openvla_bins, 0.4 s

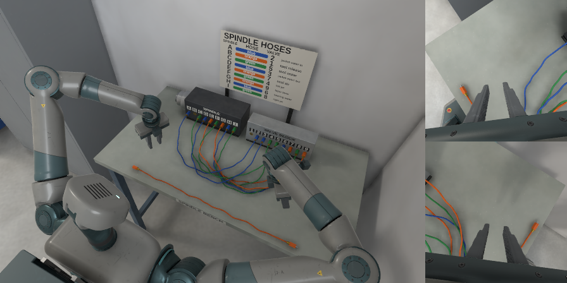R 270 219 1019, 29 63 72, -4 76 -65, 34. L -256 7 1207, -12 51 85, 80 -46 38, 34. Base. Camera 1006, 0 -66 -75

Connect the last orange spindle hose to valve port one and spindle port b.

135 194 95 129 167 178 68 82 171 115 123 91 77 70 128 128 128
